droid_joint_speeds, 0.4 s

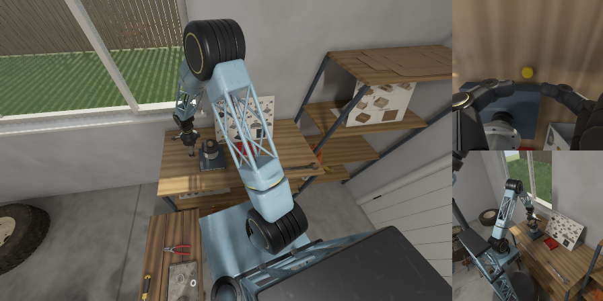R joints -11 39 8 110 -10 31 38, 651 187 59, 0 0 -100, 98 -19 0, 35, tips 0 -31 158, 30 125 157, 0 28 160, -30 124 157. Torso joints 531. Camera 10 179 854, 57 -20 -80, -33 -94 0

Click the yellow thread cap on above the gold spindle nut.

[-0.03, 0.15, -0.04, -0.01, -0.03, -0.14, 0.00, 0.76, 0.000, 0.000, 0.000, 0.000, 0.000, 0.000, 0.000, 0.000, 0.000, 0.000, 0.000, 0.000, 0.000]
